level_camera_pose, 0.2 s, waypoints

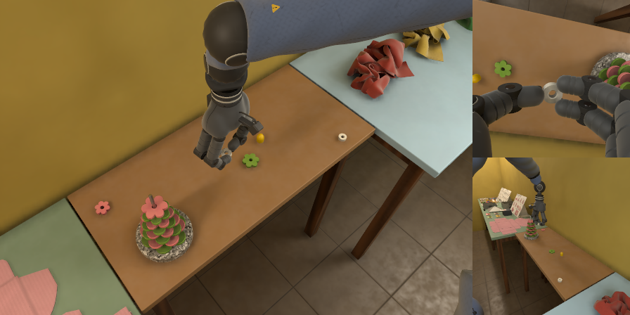R -22 700 508, -2 100 -3, -68 -3 -73, 12, tips 0 -19 158, 15 15 161, -15 15 160. Base. Camera 893, 0 82 58, 100 0 0
R494675377498600497432497427012t500500500i500500500m500500500 B500500500

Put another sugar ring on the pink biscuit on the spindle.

R484669370498600497432496427000t500506498i500494497m500495497
